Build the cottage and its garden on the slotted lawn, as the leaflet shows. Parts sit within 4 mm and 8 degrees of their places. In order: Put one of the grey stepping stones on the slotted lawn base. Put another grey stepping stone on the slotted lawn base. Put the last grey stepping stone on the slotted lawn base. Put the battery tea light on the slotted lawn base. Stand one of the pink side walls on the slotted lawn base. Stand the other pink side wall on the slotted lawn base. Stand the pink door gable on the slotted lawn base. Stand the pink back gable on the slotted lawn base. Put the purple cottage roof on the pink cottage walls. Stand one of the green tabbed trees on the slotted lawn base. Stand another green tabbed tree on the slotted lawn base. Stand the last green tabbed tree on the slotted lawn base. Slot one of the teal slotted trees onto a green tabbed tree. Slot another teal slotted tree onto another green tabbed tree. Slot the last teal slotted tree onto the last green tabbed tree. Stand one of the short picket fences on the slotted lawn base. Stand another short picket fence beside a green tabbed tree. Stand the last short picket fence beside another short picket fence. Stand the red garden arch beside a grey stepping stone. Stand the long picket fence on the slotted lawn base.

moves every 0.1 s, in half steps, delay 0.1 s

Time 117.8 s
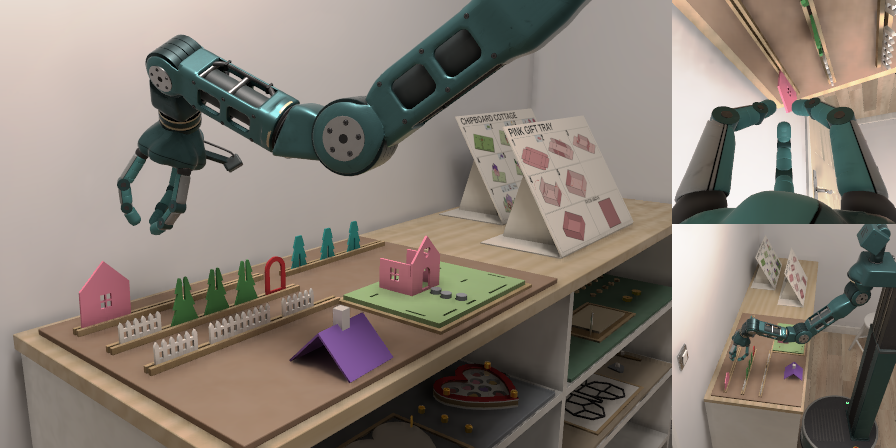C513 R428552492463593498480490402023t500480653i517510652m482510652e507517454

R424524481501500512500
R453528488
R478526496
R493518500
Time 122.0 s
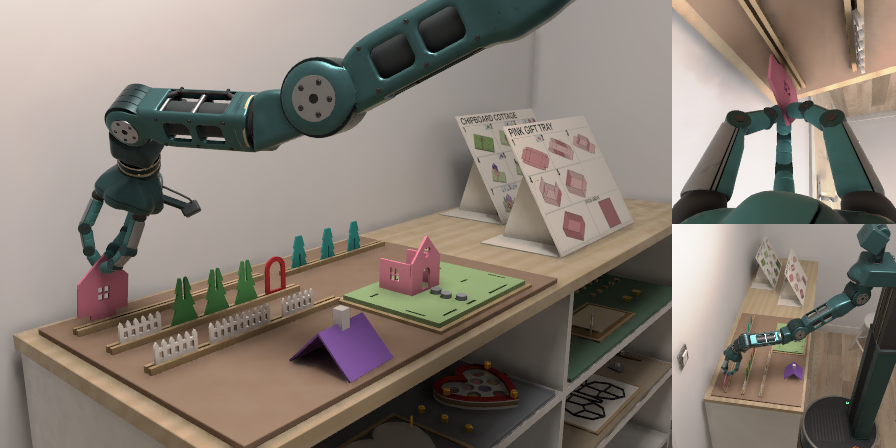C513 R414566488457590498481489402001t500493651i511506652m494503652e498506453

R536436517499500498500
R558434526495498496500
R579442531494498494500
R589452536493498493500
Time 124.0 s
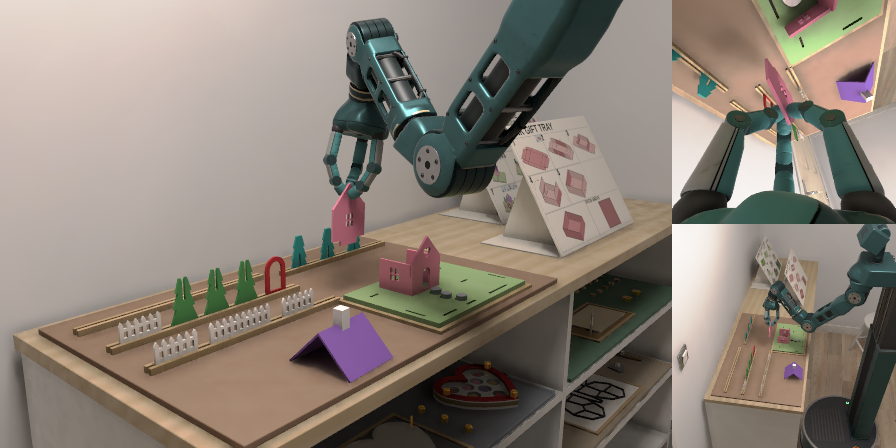C513 R508548526479595477482473405000t500493651i510506652m494503651e541529477

R574552532496500493500
R557556524497500495500
R533552514
R513542505
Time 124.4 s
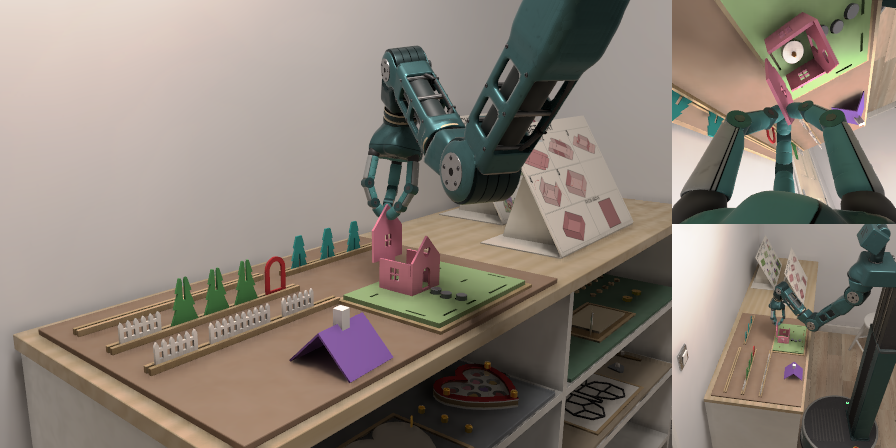C513 R523559532483595474482471406000t500493651i510506652m494503651e550532478

R503528501
R500514500
hold
R498502501
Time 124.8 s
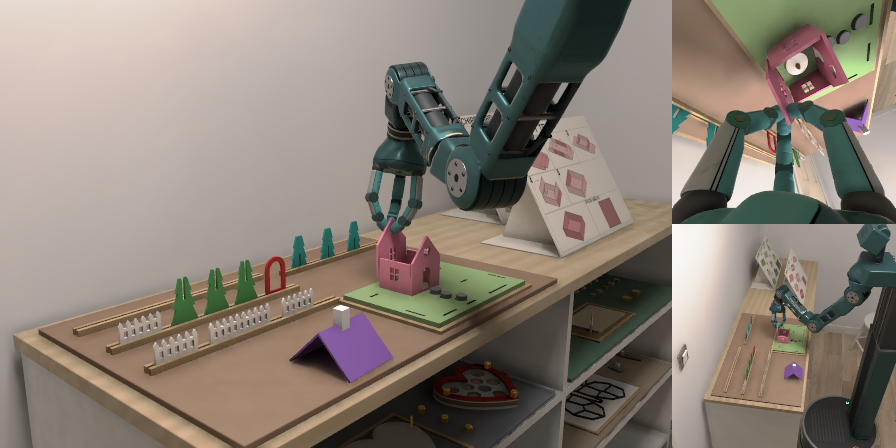C513 R524564533483595474482471406000t500493651i510506652m494503651e552534476

hold
R500500500
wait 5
R501502497
hold
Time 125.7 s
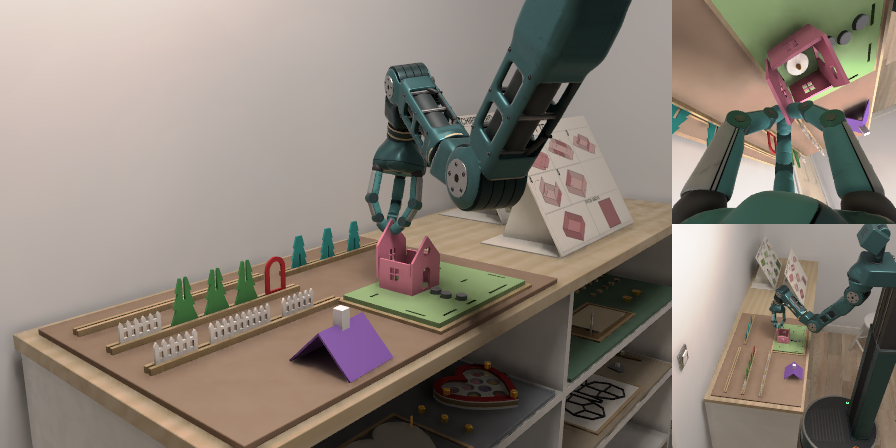C513 R524564533483595474482471406000t500493651i510506652m494503651e552534476

R500500500
hold
hold
R505502497501500502500
R508504494502500503500
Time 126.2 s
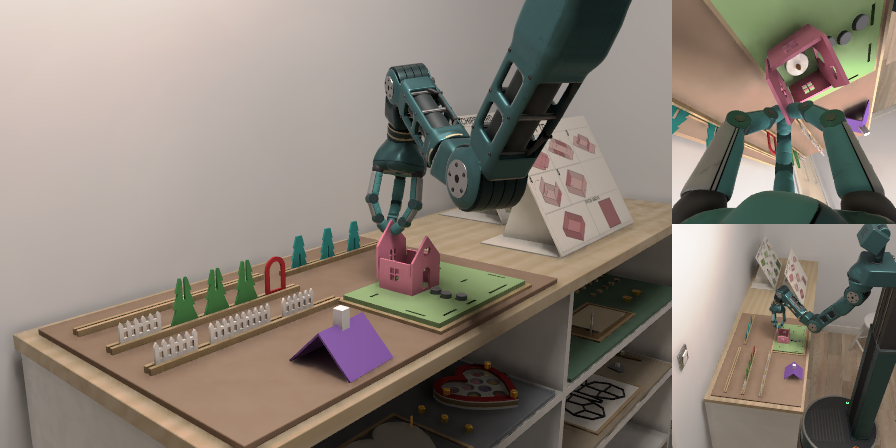C513 R524565533483595474482471406000t500493651i510506652m494503651e552534476

R507504496502502503500
R502504499
R500506500
R500510500
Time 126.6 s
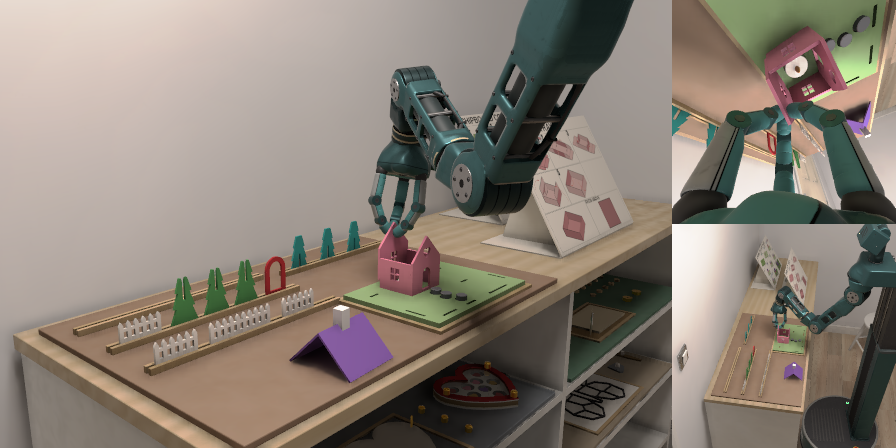C513 R525566532481595476482472406000t500493651i510506652m494503651e553535474

R500510500
R502512499
R502516499
R499500503
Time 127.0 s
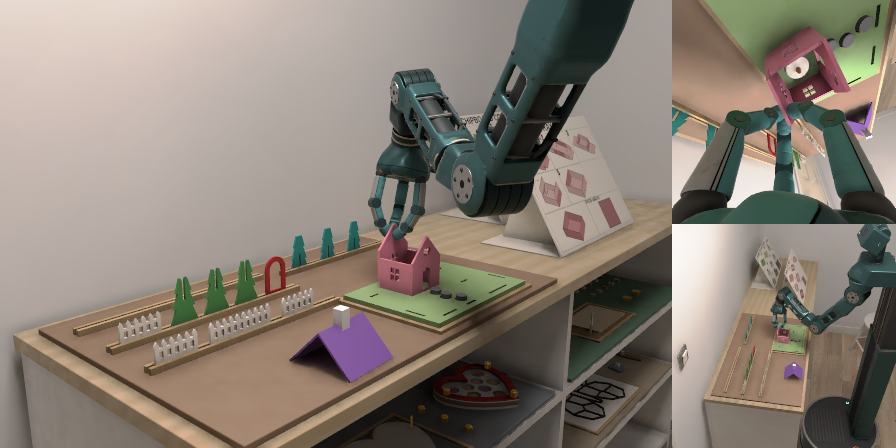C513 R525567532481595476482472406000t500494651i510506652m494503651e553535474

R501500502
hold
hold
hold
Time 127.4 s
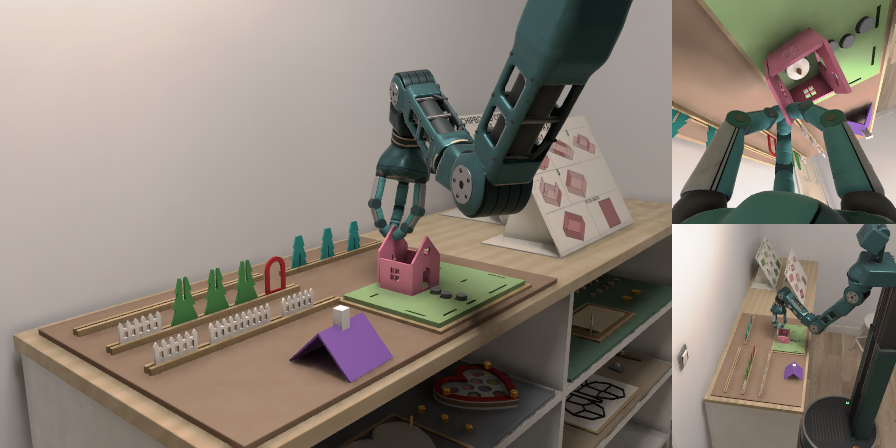C513 R525567532481595475482472406000t500494651i510506652m494503651e553536474

hold
hold
hold
R501500502
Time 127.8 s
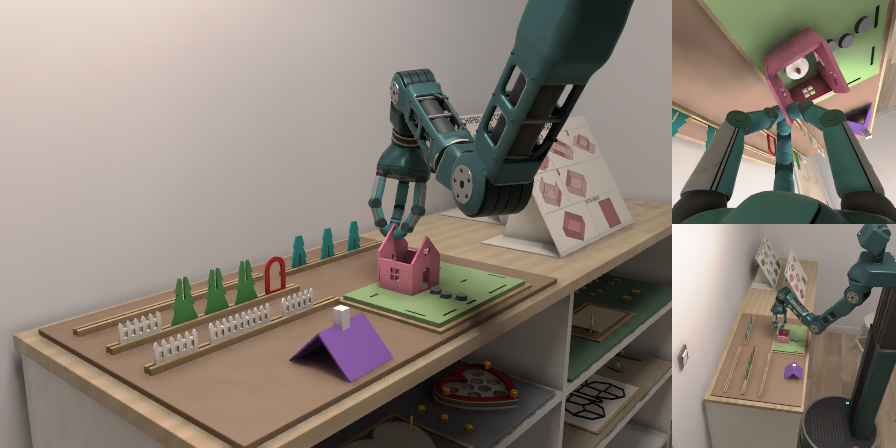C513 R525567532481595475482472406000t500494651i510506652m494503651e553535474

R503500501
R502502499
R502504499
R500506500
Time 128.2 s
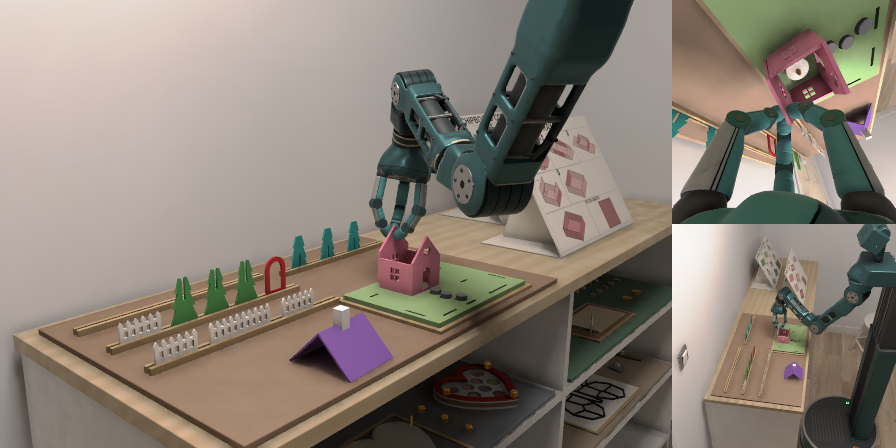C513 R525567532481595475482472406000t500494651i510506652m494503651e553536474

R500508500
R500508500
R500506500
hold
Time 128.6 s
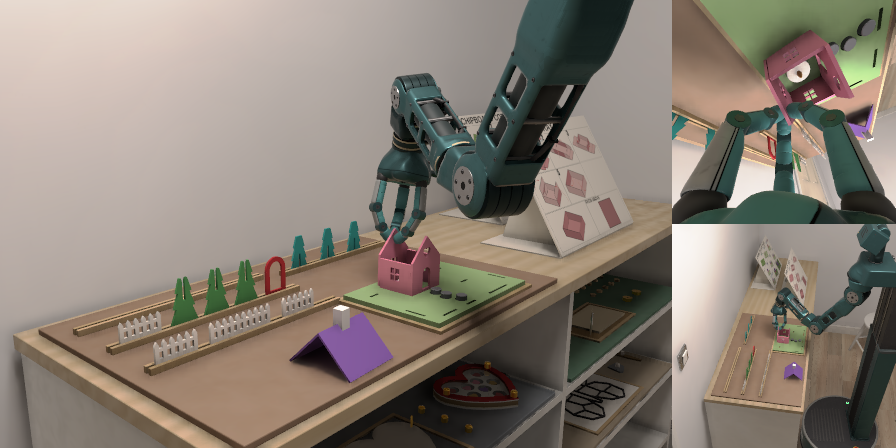C513 R525568532481595475482472406000t500494651i510506652m494503651e553536473

hold
Rt500512493i481489488m517490488
Rt500504497i489494493m508495494
Rt500494500i500500498m496502499
Rt500489501i505503500m490506501
Rt500490502i505503501m490506502
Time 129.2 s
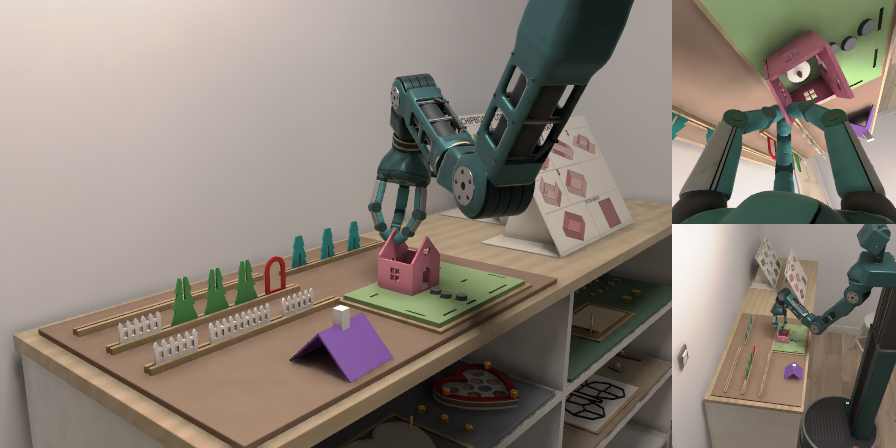C513 R525569532481595475482472406005t500490651i512507651m493504650e553536473

Rt500493501i505503501m491505502
Ri502501501m497502501
Rt500499500
hold
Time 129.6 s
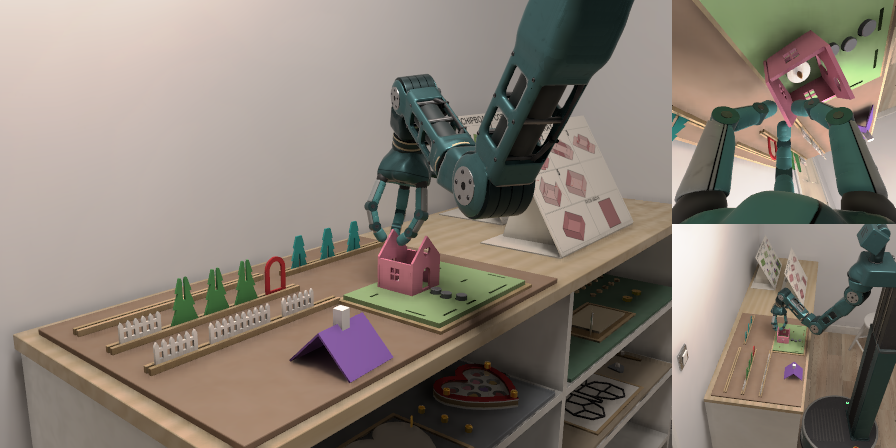C513 R525569532481595475482472406021t500481652i516509653m483510653e554536473

hold
hold
hold
hold
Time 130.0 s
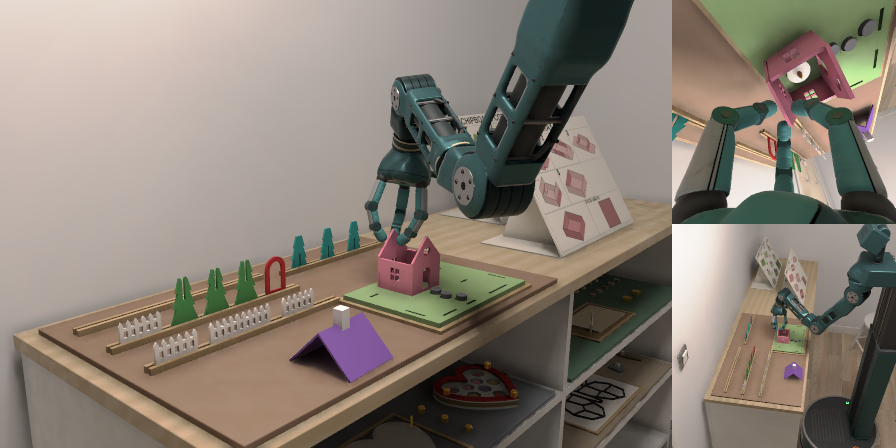C513 R525569532481595475482472406021t500481652i516509653m483510653e554536473

R500486500
R499472498
R501460497500498500500
R498458494500496500500
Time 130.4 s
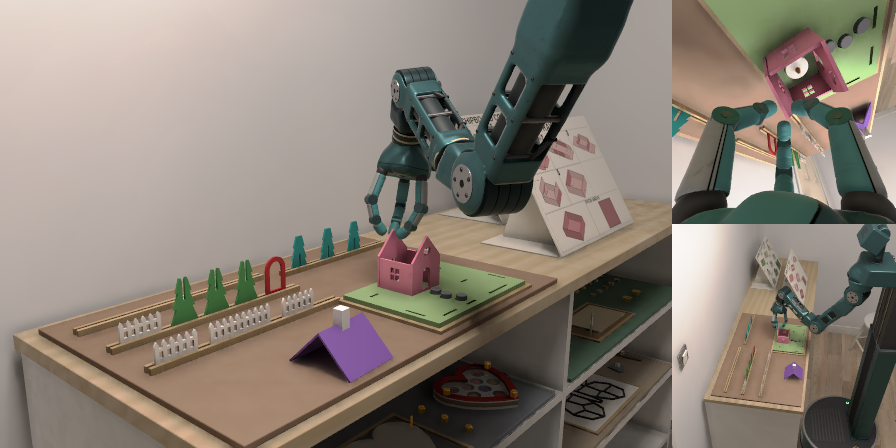C513 R525565532481595476482472406021t500481652i516509653m483510653e553535474

R494464480503492501500
R489476462506484501500t500497501i503501500m498501500
R483486442507476500500t500493501i506504500m494504500
R478490428508472502500t500493500
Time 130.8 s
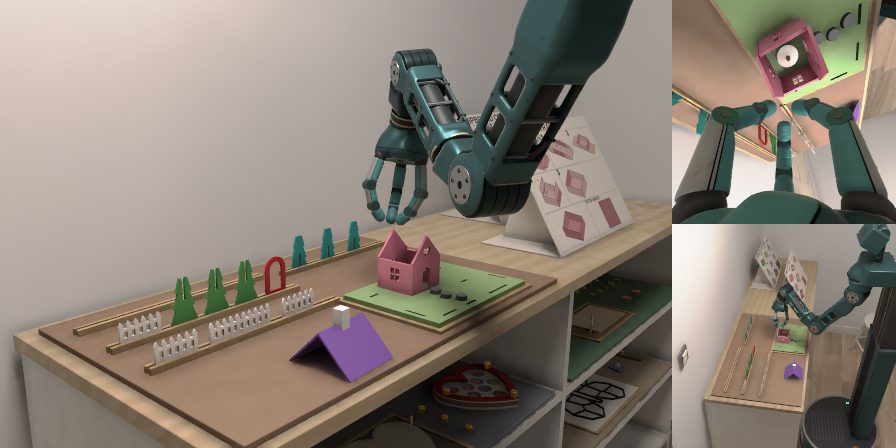C513 R523558527483596477490475404024t500480653i517510653m483510653e552536473

R475492420510468501500
R476496415510466501500
R475498413511464502500
R474502411511464502500
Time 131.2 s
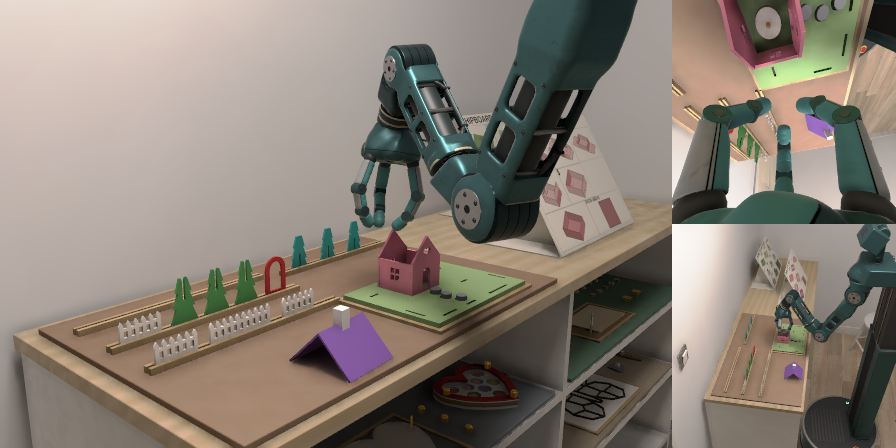C513 R518557509487597481514483402035t500474652i522513653m477513653e552541462

R474502411510464501500
R475504413510464501500
R474506414511464502500
R474508414511466502500
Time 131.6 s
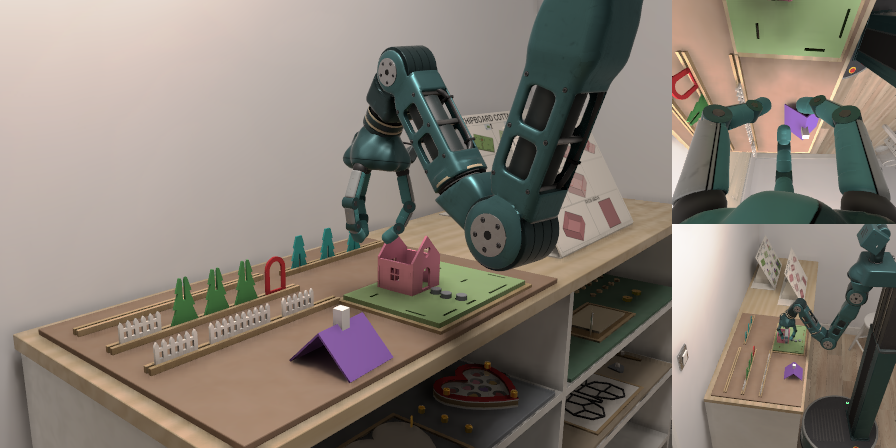C513 R513557491491599487539492408035t500474652i522513653m477513653e554546449

R475510413510466501500
R475512413510464501500
R476514415511466502500
R477516419509468503500
